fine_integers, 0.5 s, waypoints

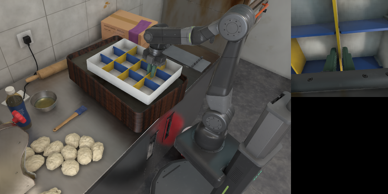R 435 103 1009, -5 17 -98, -96 -27 0, 12. Base. Camera -266 757 1766, 53 -48 -69, -61 -79 8
43529,10305,100890,-24127,18273,2151,1246,0,0,0

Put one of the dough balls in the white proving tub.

47477,5032,106120,-24272,18378,1865,3746,-3,3,4
